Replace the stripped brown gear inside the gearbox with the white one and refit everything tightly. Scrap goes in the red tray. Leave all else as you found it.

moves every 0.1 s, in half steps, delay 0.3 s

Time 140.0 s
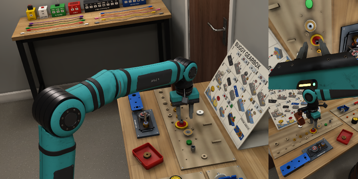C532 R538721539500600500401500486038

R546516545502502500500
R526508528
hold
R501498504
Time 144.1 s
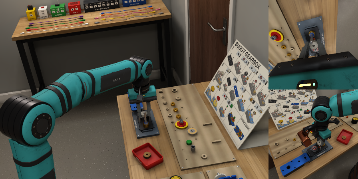C532 R492719543500600500401500486027

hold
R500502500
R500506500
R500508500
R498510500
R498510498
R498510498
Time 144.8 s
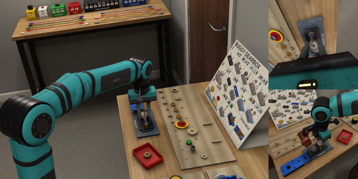C532 R492720543500600500401500486027

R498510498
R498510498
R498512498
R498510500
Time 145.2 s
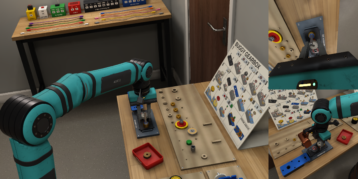C532 R492722543500600500401500486027

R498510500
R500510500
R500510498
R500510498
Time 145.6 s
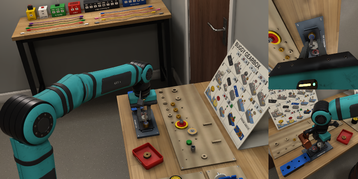C532 R492724543500600500401500486027

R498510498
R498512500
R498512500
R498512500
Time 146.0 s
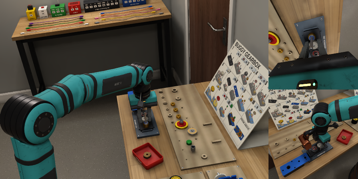C532 R492726543500600500401500486027

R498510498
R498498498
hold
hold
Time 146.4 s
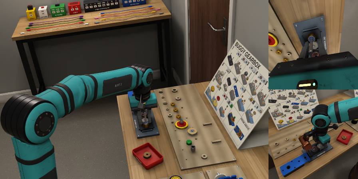C532 R492728543500600500401500486027

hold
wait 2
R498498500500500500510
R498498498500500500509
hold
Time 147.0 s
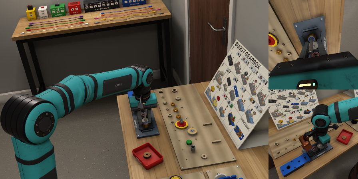C532 R492728543500600500401500486027

hold
R500492500
R500478500
R498456500
R498424498
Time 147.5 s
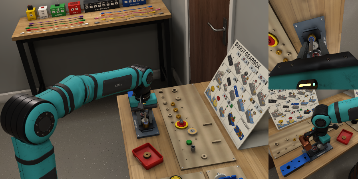C532 R492728543500600500401500486036

R498404502
R497402508
R493420521
R487450547
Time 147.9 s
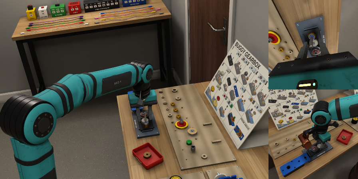C532 R492722543500600500401500486036

R479478574500500500535
R474504597
R470520611
R469530617
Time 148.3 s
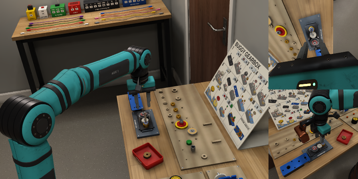C532 R491708548500600500401500486037

R469536617
R471542613
R472546607
R476546596
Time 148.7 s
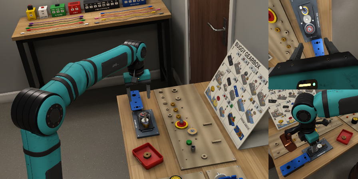C532 R487710564500600500401500486071

R478544580
R483536558
R488524539
hold
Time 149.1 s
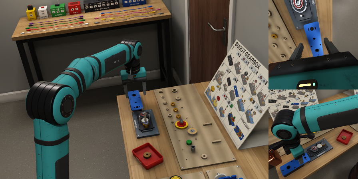C532 R482719585500600500401500486071

R497502506
hold
hold
hold
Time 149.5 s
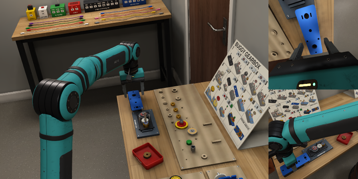C532 R480724592500600500401500486071

R500514498
R500530498500498500500
R502542498
R500540500
R500528498
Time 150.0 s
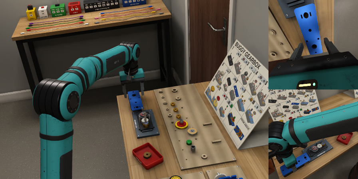C532 R480726592500600500401500485071

hold
hold
hold
R498496498500500500460
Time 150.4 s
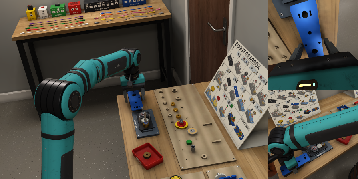C532 R480732592500600500401500485071

R498494500500500500460
R498484500500500500460
R500466500500502500490
R500436498500500500490
R501412496500500500490
